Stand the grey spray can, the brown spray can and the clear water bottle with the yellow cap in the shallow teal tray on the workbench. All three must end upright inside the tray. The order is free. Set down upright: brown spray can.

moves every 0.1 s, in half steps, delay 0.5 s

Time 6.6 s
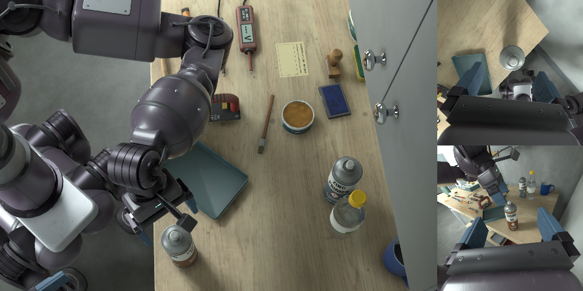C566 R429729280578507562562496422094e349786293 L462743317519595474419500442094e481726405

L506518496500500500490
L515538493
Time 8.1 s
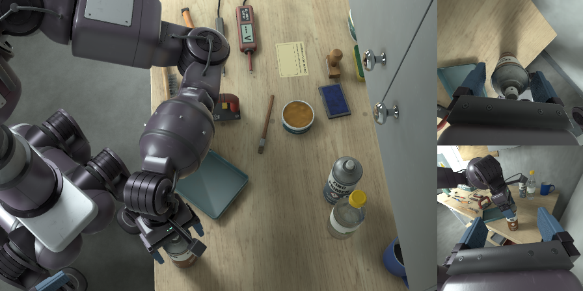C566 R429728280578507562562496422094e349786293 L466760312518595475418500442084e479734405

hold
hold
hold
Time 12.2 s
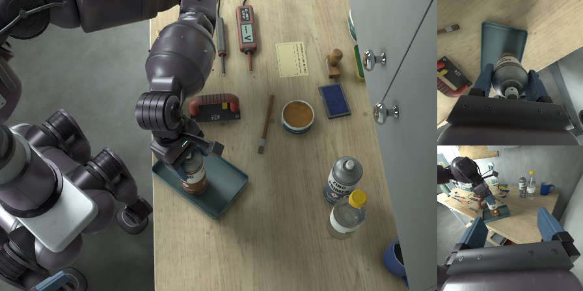C566 R429728280578507562562496422094e349786293 L471759355524595481438500421059e476727447

L502452502498500498500
L527442488496498496500
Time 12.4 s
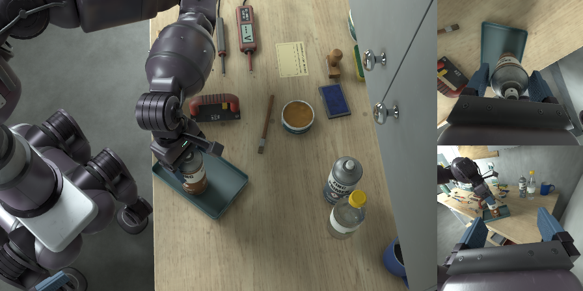C566 R429729280578507562562496422094e349786293 L471759355524595481438500421078e476727447

L556446470497494492516
L583456457491490483500
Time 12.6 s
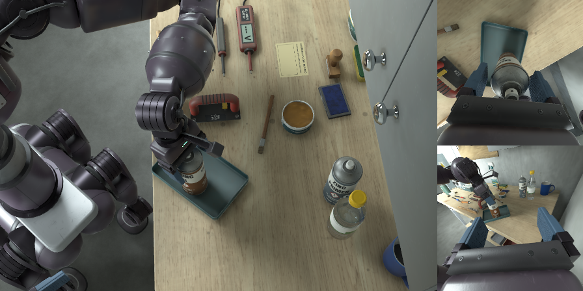C566 R429728280578507562562496422094e349786293 L471759355524595481438500421078e476727447

L595470454486488473500
L597480460484486469500e506508476
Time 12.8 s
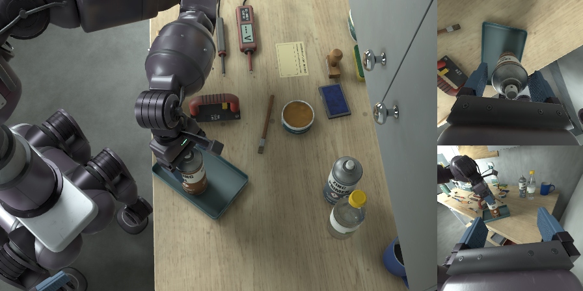C566 R429728280578507562562496422094e349786293 L471754355525595481438500421078e476725447

L595486464484486469500e503512478
L594488466484484469500e503510482
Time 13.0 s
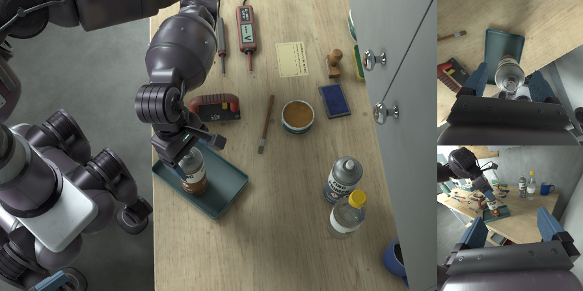C566 R429728280578507562562496422094e349786293 L477748352528594480440501420078e478722444

L594486472484484467500e501510482
L592486476484486467500
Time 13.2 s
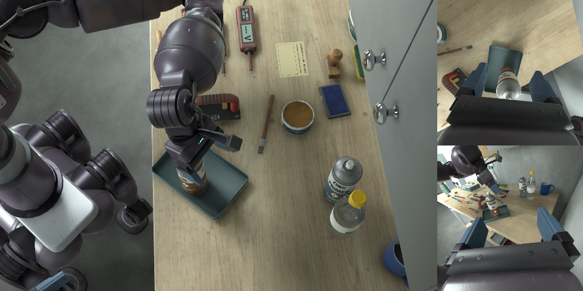C566 R429729280578507562562496422094e349786293 L487745347537590477444502417094e479721442

L592486480482486469500
L596484480482486469500
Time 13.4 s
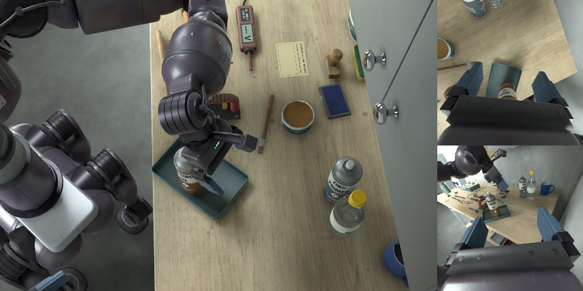C566 R429729280578507562562496422094e349786293 L498743343548584474449503414094e479723439

L596482480484486469500
L587482482486486473500
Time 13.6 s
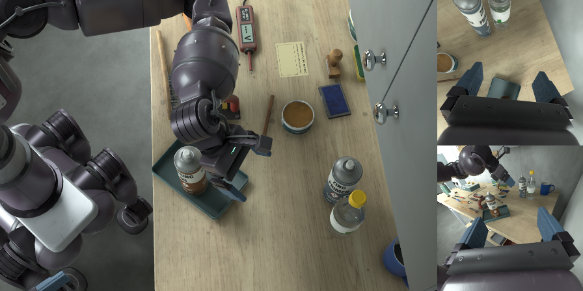C566 R429728280578507562562496422094e349786293 L508741340559576473455504411094e480724437

L575486481489488477500
L559492484493492484500
